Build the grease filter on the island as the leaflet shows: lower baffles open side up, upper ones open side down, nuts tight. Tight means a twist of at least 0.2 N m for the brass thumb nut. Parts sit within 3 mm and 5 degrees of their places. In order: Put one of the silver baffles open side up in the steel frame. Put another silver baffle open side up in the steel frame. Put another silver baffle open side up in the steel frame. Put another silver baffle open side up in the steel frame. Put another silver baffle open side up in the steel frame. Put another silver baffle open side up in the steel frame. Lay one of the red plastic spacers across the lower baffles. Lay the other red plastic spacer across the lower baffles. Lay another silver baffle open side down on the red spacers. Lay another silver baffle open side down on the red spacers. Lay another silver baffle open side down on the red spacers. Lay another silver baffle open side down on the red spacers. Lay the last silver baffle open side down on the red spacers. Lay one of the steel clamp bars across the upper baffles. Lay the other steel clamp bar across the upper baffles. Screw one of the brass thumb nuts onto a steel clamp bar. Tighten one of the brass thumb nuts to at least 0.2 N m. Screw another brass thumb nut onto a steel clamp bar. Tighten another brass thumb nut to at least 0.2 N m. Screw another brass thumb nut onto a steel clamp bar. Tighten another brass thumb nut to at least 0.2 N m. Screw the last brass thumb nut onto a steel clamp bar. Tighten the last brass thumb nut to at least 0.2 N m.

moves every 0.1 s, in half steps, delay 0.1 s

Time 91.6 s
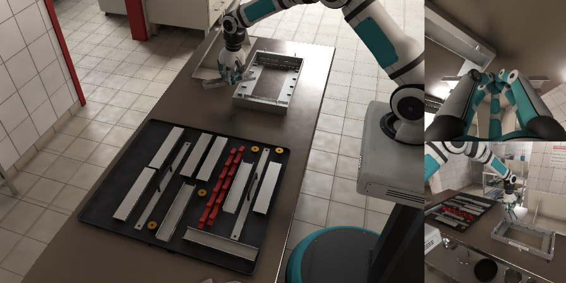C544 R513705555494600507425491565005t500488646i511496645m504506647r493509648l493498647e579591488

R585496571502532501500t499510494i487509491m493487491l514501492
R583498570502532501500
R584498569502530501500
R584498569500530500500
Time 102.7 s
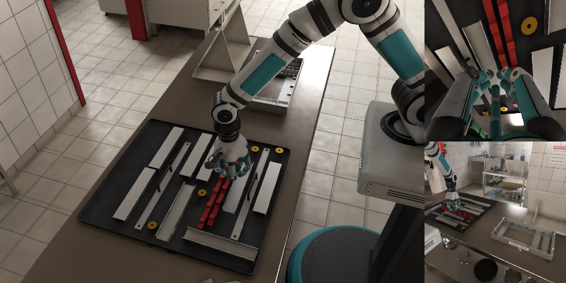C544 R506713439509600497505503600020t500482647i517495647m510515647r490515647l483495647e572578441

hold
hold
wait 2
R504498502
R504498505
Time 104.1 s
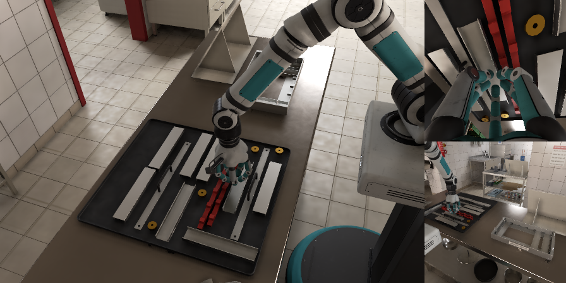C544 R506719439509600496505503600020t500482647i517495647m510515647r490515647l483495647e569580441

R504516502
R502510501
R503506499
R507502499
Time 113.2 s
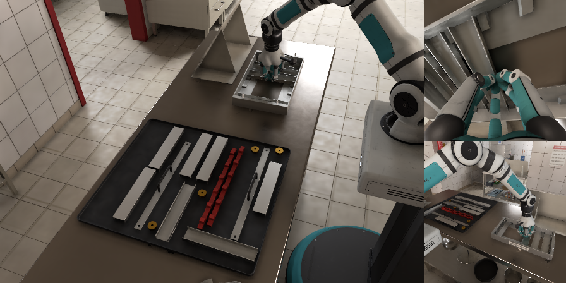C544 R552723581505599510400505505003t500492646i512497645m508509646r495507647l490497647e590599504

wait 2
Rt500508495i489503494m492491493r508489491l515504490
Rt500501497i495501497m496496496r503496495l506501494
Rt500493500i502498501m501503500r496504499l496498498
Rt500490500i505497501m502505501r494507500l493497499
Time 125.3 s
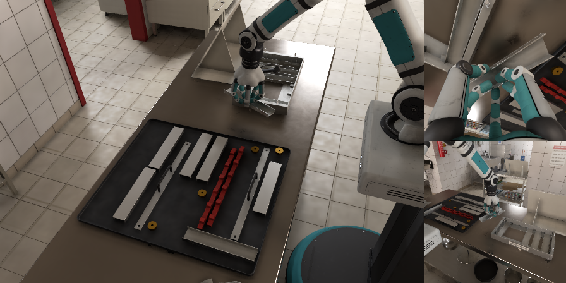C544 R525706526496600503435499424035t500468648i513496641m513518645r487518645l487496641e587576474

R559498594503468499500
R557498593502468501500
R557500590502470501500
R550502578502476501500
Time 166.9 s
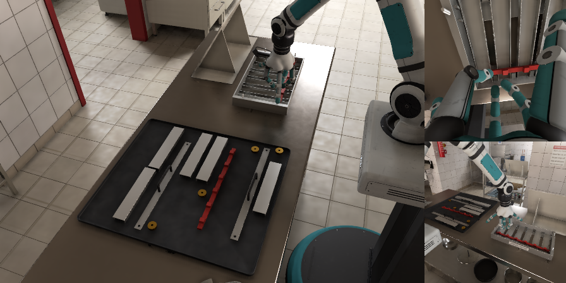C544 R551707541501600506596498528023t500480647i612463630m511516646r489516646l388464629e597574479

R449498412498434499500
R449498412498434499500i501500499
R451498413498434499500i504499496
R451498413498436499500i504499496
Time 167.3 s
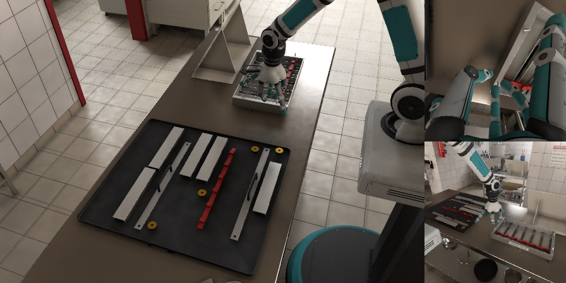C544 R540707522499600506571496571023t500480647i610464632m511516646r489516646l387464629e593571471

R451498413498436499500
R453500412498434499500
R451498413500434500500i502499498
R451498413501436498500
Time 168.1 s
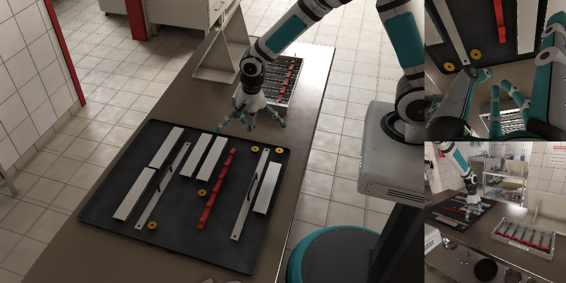C544 R518707484497600505480494598023t500480647i611464631m511516646r489516646l387464629e586570456

R450500415500434500500
R451500413500436500500
R452500414501436498500
R451498416500436500500
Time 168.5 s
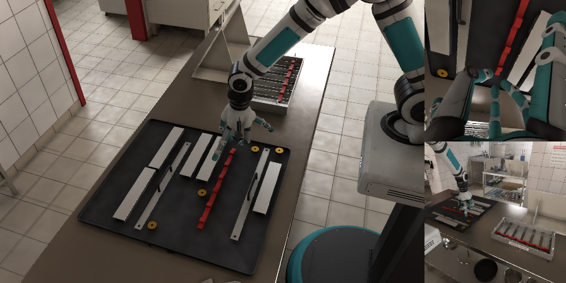C544 R507707465496600505436494577023t500480647i611464631m511516646r489516646l387464629e581572449

R457506423500440500500
R461514432500448500500
R468522445499458502500
R478524457499466502500
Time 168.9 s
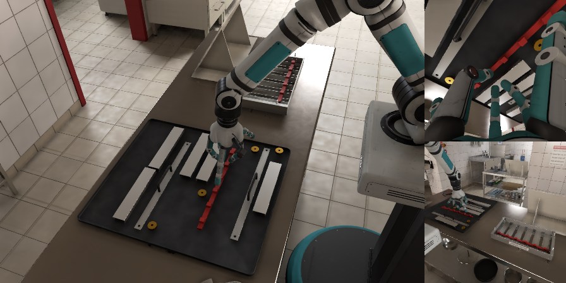C544 R499709451495600503413494549023t500480647i611464631m511516646r489516646l387464629e576575444

R487518473499476502500
R490508484499486502500
R497504494500494500500
R501500498
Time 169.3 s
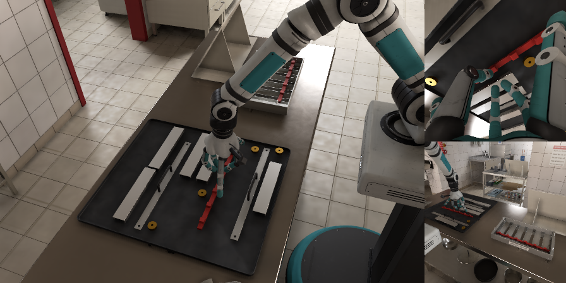C544 R495713445494600503406493534023t500480647i611464631m511516646r489516646l387464629e571579442

hold
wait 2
R504498502
R504498505
hold
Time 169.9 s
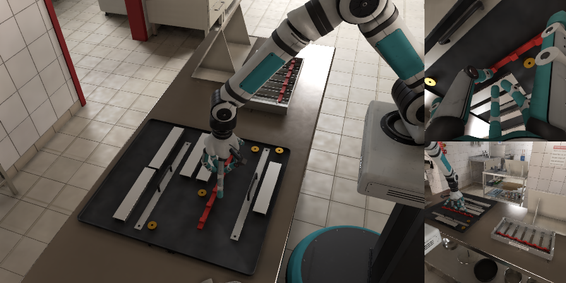C544 R495713445494600503406493534023t500480647i611464631m511516646r489516646l387464629e571578442

hold
hold
R504510502
R504522502
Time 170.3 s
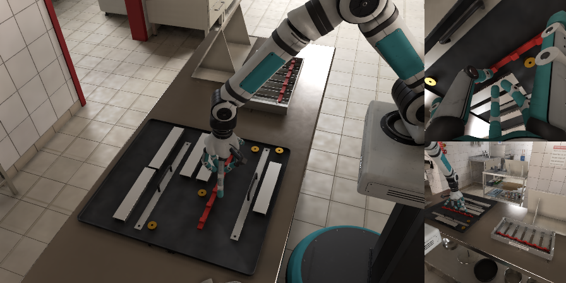C544 R496714446494600502406493534023t500480647i611464631m511516646r489516646l387464629e571579442

R504528502
R502526501
R504524502
R504522502
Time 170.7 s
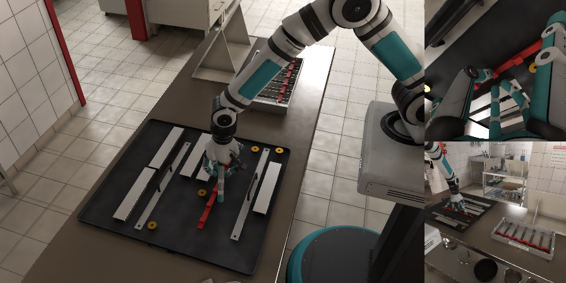C544 R496720446494600502406494534023t500480647i611464631m511516646r489516646l387464629e568581442

R502518501
R502514501
R503512499
R502508501
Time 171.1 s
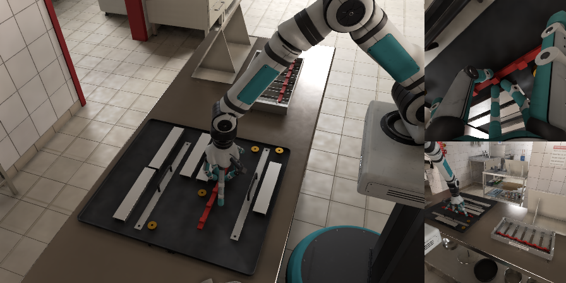C544 R496724446494600502406494534023t500480647i611464631m511516646r489516646l387464629e566584442

hold
hold
Rt500502500i502500498m499499500r501499500
Rt500505500m498496500r503496500
Rt500505500
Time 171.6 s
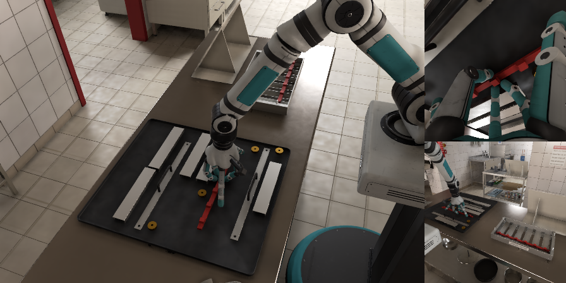C544 R496725446494600502406494534020t500483647i611464631m511515646r489515647l387464629e565584442

Rt500505500m497496500r503496500
Rt500501500m497496500r503496500
Rt500503499m499498499r501498499
Rt500507496i501500499m497495496r504494496l501500502
Rt500512492i497501502m494492493r506491493l504501503
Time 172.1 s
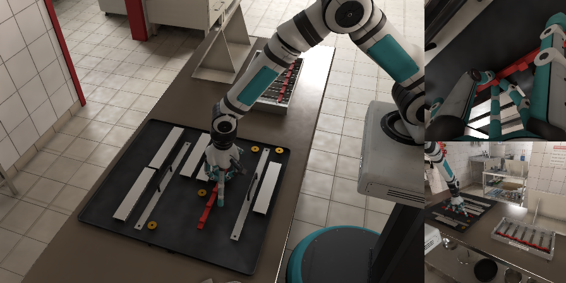C544 R496725446494600502406493534014t500485647i610464632m509512647r491512647l387464629e565584442

Rt500513492i495501504m494491494l506502505
Rt500513493i494502505r505491494l506502505
Ri496501503l506502505
Rl506502505
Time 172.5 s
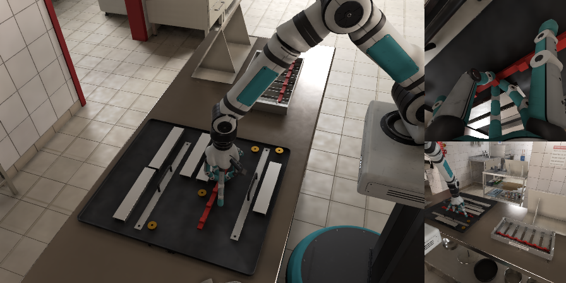C544 R496725446494600502406493534011t500486646i602467638m508511646r493511646l393465634e565584442

Ri498500501l506502504
Ri498500501m496491495l506502504
R504490502i497501502r504490495l506502504
R504480502i496501502l507502504
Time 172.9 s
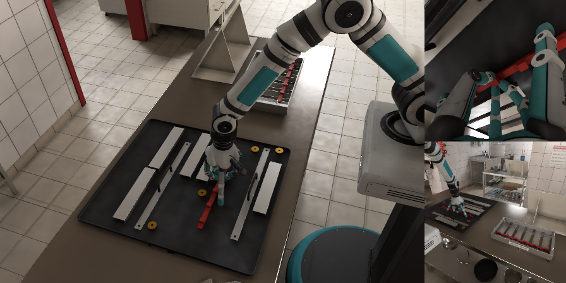C544 R496725446494600502406493534011t500487646i600467640m508512646r493511646l399467638e565584442

R502462501l507502504
R502448501t500513492i497501502l507502504
R504438505i496502502
R507436513l504501502
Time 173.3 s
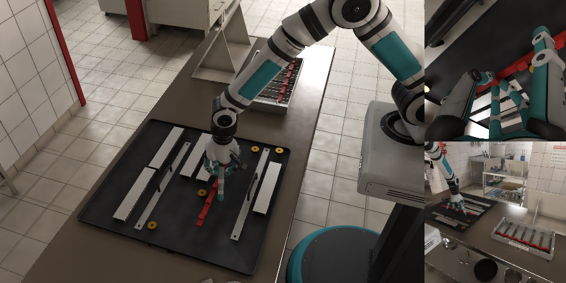C544 R496716446494600503406493534012t500486646i596468642m508511646r492511646l408470643e571579442

R510446528
R517460545i498501501m496490495r504490494
R522476566i497501501
R526488584
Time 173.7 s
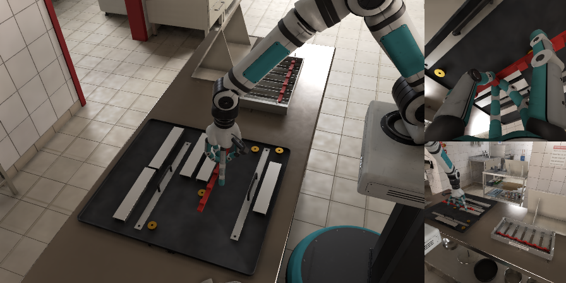C544 R498706453494600502406493534011t500487646i592470644m508511646r493511646l411471645e578574446

R530496594
R531498600
R532498603
R533498601
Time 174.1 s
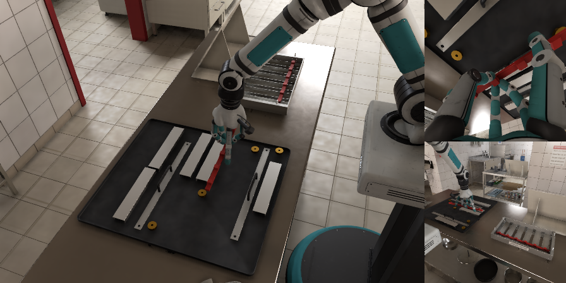C544 R504705473494600502406493534011t500486646i589471645m508511646r493511646l411471645e580573454

R533498601
R533498601m497490495r503490495
R532498603
R532498603
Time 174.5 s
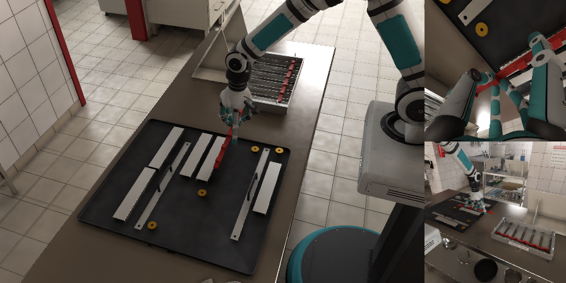C544 R510705492494600502406493534011t500486646i589471645m508511646r493511646l411471645e582574461

R533498601
R533498601
R533498601
R533498601
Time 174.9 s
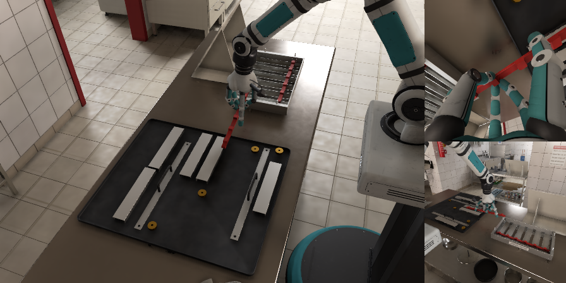C544 R517706517494600502406493534011t500486646i589471645m508511646r493511646l411471645e584577472

R531496600
R533498601m497490494r502490494
R531498600
R531498600
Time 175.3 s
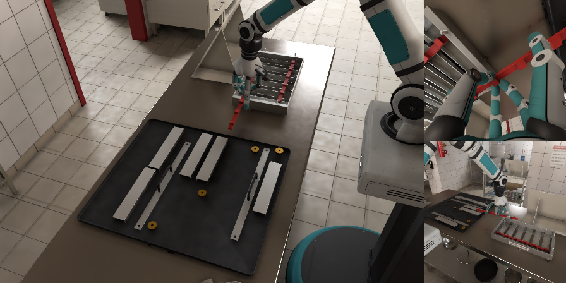C544 R523705539494600502406494534011t500486646i589471645m508511646r492511646l411471645e586582483

R531498600
R533498601
R534498599m498490495r502490496
R532498598
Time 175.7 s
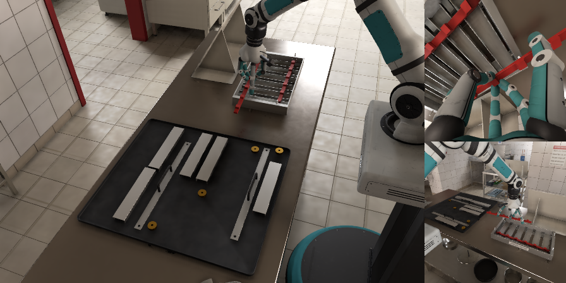C544 R529705558494600502406494534011t500486646i589471645m508511646r492511645l411471645e587587491

R530498597
R528498594
R525504578
R522508561
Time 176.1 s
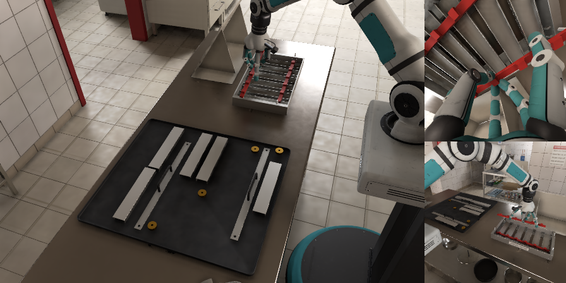C544 R535705580494600502406494534011t500486646i589471645m508511646r492511646l411471645e588597502

R514508541
R508504524
R504502509
hold
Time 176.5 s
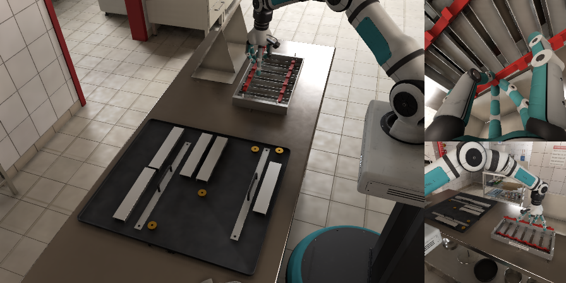C544 R538708591494600502406494534011t500486646i589471645m508511646r492511646l411471645e589605508

hold
hold
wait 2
R500496496
hold
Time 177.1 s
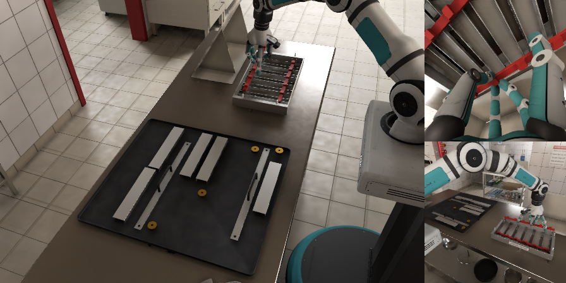C544 R538708590494600502406493534011t500486646i589471645m508511646r492511646l411471645e589604508

R500496496
Rt500514492m499490495r501490495
hold
hold
R499504497494502495500
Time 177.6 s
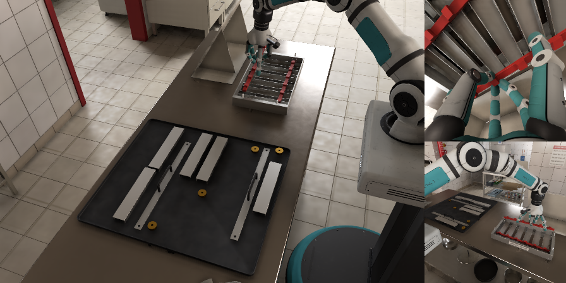C544 R538708590494600502406493534011t500486646i589471645m509511646r492511646l411471645e589604507

R497512501488502489500
R497524501489500492500
R501528498
R502524496500500500500
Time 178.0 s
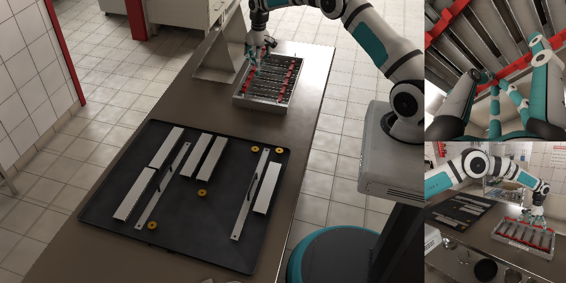C544 R538712590499600496406501535011t500486647i589471645m509511646r492511646l411471645e586612511

R502520496
R502518496
R501516498
R501514498
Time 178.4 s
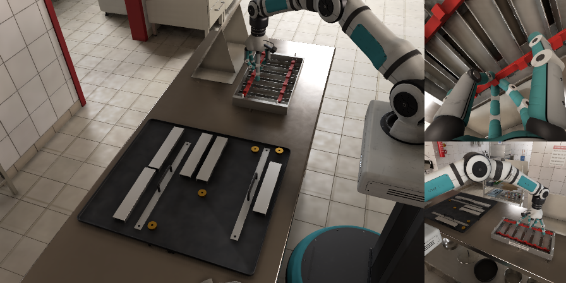C544 R538717590499600496406501535011t500486647i589471645m509511646r492511646l411471645e586615511

R501512498
R502512496
R502510496
R501506498
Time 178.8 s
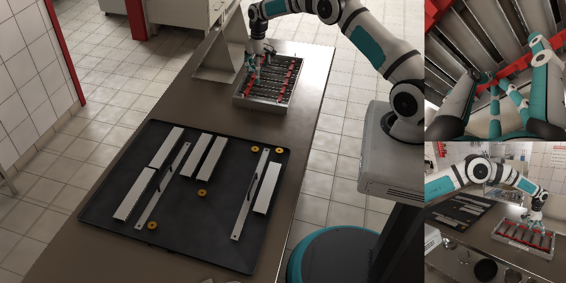C544 R538720590499600496406501535011t500486647i589471645m509511646r492511646l411471645e586616512

R501502498
hold
hold
hold
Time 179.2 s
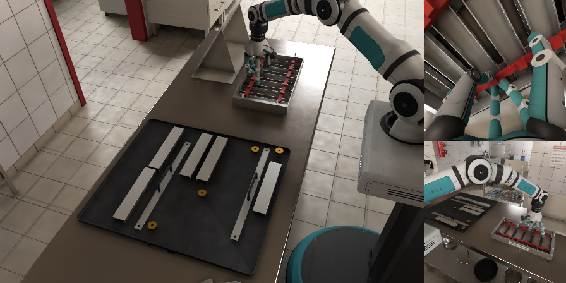C544 R538721590499600496406501535012t500486647i589471645m509511646r492511646l411471645e585617512

Rt500508496m499495498r500495498
Rt500499500m500499500r500499500
Rm500501500r500501500
Rm501501500r499501500
Rt500500499
Rt500499499m501501499r499501499
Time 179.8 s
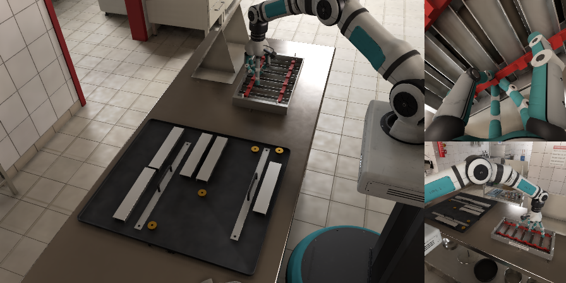C544 R538721590499600496406501535015t500484647i589471645m509512646r491512646l411471645e585617512

Rt500498499m502502499r498502499
Rt500498500m502502500r498502500
Ri504499498l496499498
Ri514495492l488496493
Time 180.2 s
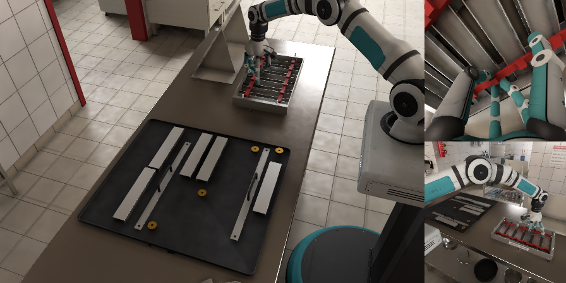C544 R538721590499600496406501535020t500482646i590471645m511514646r490514646l410471645e585617512

R501494498l488496493
R501486498l490497494
R501472498t500496500i507498495m502503500r498504500l492498495
R502456496t500493500i507498494m504507501r495507501l492498494
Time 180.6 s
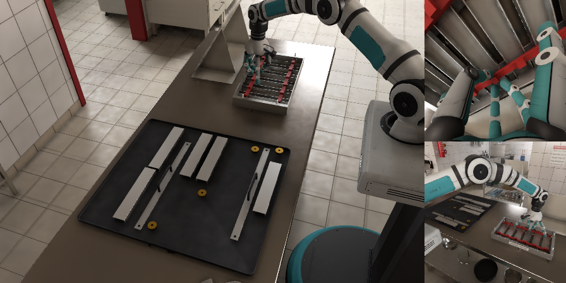C544 R538718590499600496406501535022t500481647i603466637m511515646r489515646l397467637e586615512

R499446493t500490500i508498494m506509501r494509501l492497494
R496448491t500489500i507498495m507510501r493510501l493498494
R485458481m505507500r495507500
R475474466i502499498
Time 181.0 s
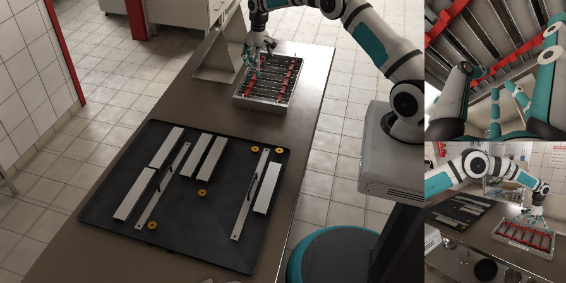C544 R536708589499600496406500535046t500469647i612464630m518525647r482525647l390464632e586609509

R461488450l498499498
R450494436l498499498
R442496425
R436496419503500499500l496499496
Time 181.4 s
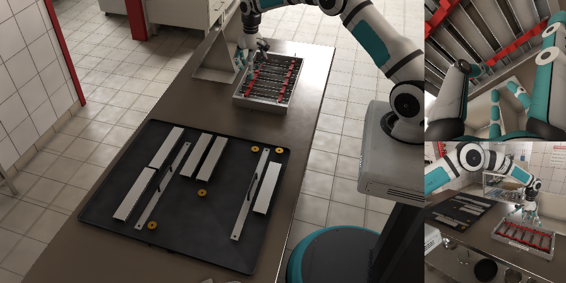C544 R526707576499600496406501535050t500467647i611464631m519526647r481526647l391465633e582604503

R434498418l496499496
R434498418
R434498418
R434498418
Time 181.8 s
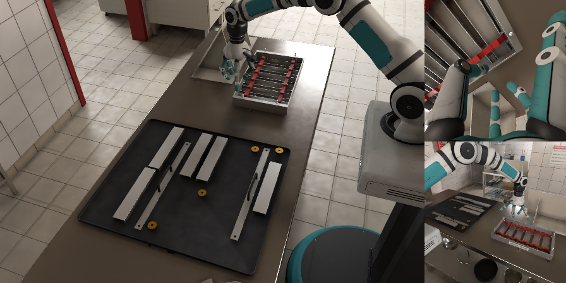C544 R511707558500600498406501535050t500467647i611464631m519526647r481527647l391465633e575599494

R434498418
R434496418
R434496418502500501500
R434498418
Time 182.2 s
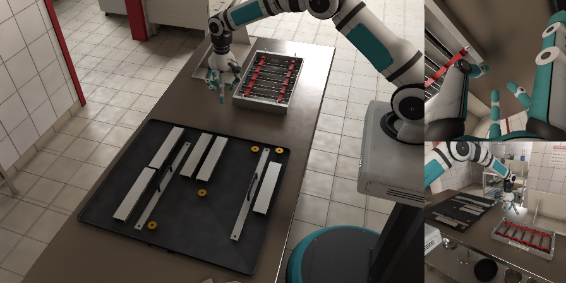C544 R499707543500600498406501535050t500467647i611464630m519526647r481527647l391465633e571599488

R436498419
R436498419
R435498421
R434498418500502500500
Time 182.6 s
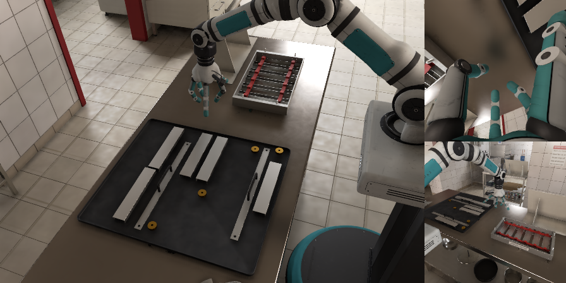C544 R482707523500600499406500535050t500467647i611464630m519526647r481527647l391465633e562600478

R436498419
R435498421502500501500
R435498421
R434500418
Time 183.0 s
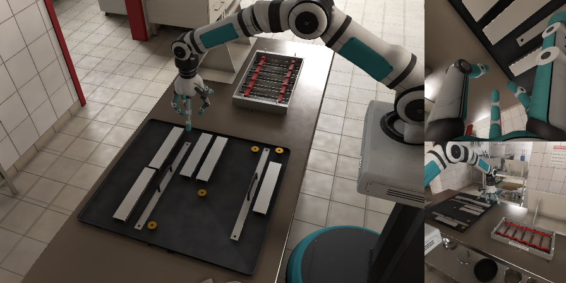C544 R468707506500600500407500536050t500467647i611464630m519526647r481527647l391465633e555605470

R435504421
R439510423
R446518431
R454524442
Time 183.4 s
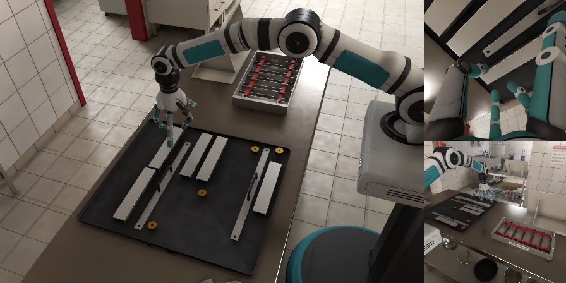C544 R454709489500600500407500536050t500467647i611464630m519526647r481527647l391465633e548615463

R468522458
R480514474
R490506488
hold
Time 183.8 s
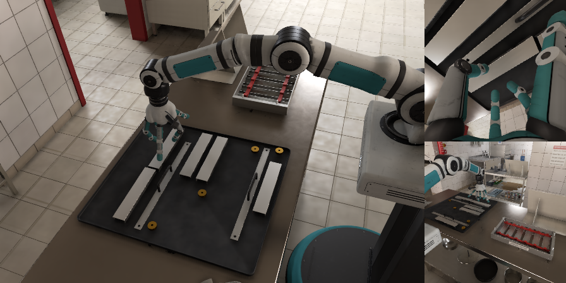C544 R449713482500600500407500536050t500467647i611464630m519526647r481527647l391465633e544622460

R503498499502500501500
hold
hold
R503508504
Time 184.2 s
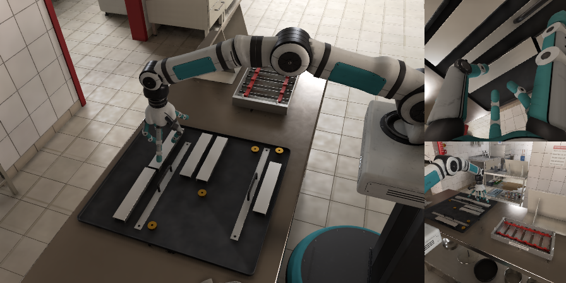C544 R449713482500600501407500536050t500467647i611464630m519526647r481527647l391465633e544622460

R503522504
R503528504
R504526502
R504524502
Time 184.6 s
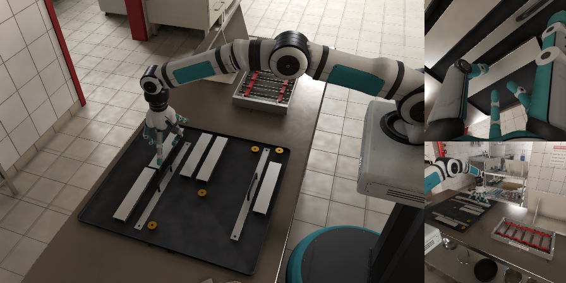C544 R448718483500600500407500536050t500467647i611464630m519526647r481527647l391465633e544625460

R504522502
R504518502
R504514502
R504512500
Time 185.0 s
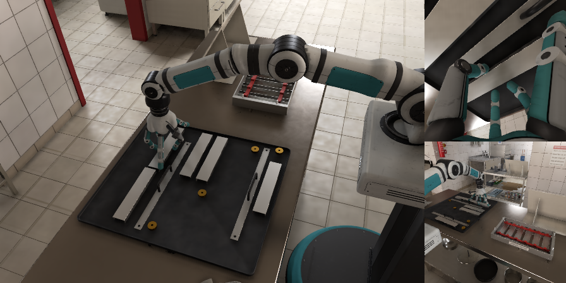C544 R449723483500600500407500536050t500467647i611464630m519526647r481527647l391465633e543628460

R503508499
hold
hold
R504498502t500502500m499499500r501499500
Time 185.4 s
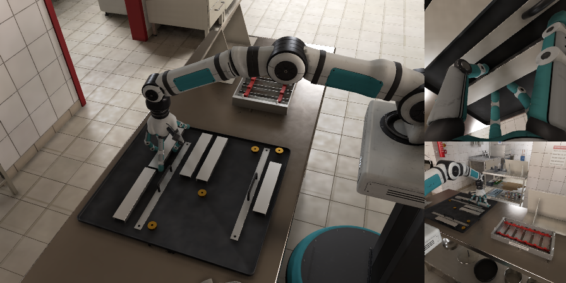C544 R449725483500600500407500536050t500467647i611464630m519526647r481527647l391465633e543629460

Rt500505500m497496500r503496500
hold
Rt500505500m497496500r503496500
Rt500502499m499498499r501498499
Rt500507496i499500500m496495497r503495497l498499498
Rt500512494i496501503m494491495r506491495l501500501
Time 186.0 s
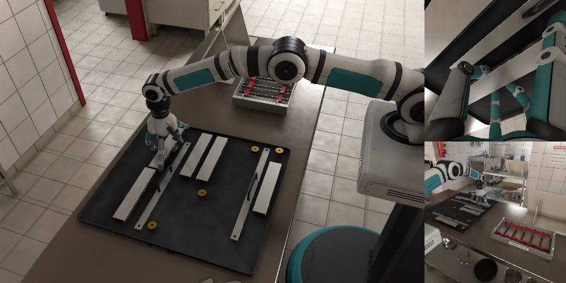C544 R449725483500600500407500536043t500471647i611464631m517524647r483524647l391465633e543629460

Rt500514494i494502505m493490495r506490495l505501504
Rt500513495i494502505m495491496l506502505
Ri496501503l506502505
Rm496491496
